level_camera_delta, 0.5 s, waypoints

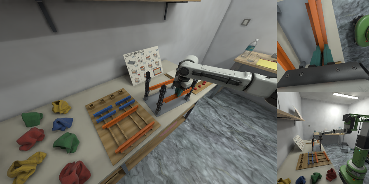R 273 459 474, 0 100 -1, 46 -1 -89, 11. Base. Head -37 43. Camera 595, 0 68 73, 100 0 0

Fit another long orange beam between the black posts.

R500513500501499500489 B500500500 E500499
